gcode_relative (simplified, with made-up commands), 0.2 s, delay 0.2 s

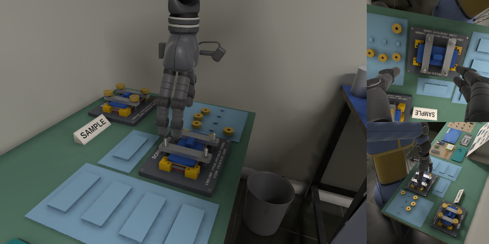R 537 101 903, -1 0 -100, -71 70 1, 131, tips 0 -78 177, 15 76 178, -15 76 178. Camera 114 341 1157, 75 -44 -50, -49 -87 4

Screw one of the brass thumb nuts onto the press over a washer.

G91 G1 X8.2 Y-10.6 Z-0.2 A0.0 B-0.4 C9.4 S104.6
M100 (thumb) 0.0 4.7 0.1
M100 (index) 0.0 -7.0 -0.1
M100 (middle) 0.0 -7.0 -0.1
